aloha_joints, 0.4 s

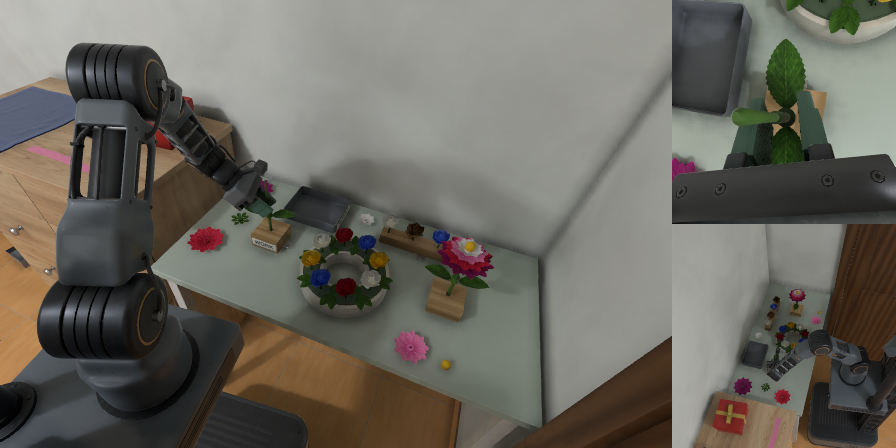R joints -15 39 108 -58 56 -42, 509 -16 124, 12 -70 -71, -99 -17 0, 25. Torso joints 511. Camera -111 -340 720, 71 16 -69, 26 -96 5
[-0.263, 0.677, 1.877, -1.006, 0.985, -0.724, 0.27, 0.511]

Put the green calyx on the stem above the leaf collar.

[-0.378, 0.627, 1.804, -1.012, 1.011, -0.743, 0.50, 0.511]
